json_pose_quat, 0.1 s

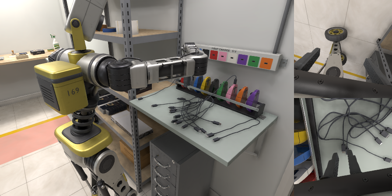R 551 -215 1028, 0 0 -100, -100 -4 0, 23. L 145 336 523, -23 -31 -92, 96 -24 -16, 110. Base. Camera -333 -665 1408, 68 59 -43, 64 -77 -3
{"right": {"position": [0.551, -0.215, 1.028], "rotation": [0.000, -0.720, 0.694, -0.002], "gripper": 0.023}, "left": {"position": [0.145, 0.336, 0.523], "rotation": [0.051, 0.764, 0.615, -0.190], "gripper": 0.110}, "base": [0.000, 0.000, 0.000]}

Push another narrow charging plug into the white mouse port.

{"right": {"position": [0.544, -0.181, 1.002], "rotation": [0.047, -0.655, 0.753, 0.041]}}
